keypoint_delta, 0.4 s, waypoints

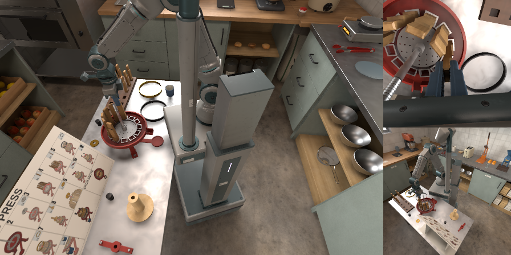R -327 626 620, 0 100 0, -18 0 98, 8. Base. Camera 840, 1 80 61, 100 -1 0

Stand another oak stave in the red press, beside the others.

R500512499500500509503500493 B500500500
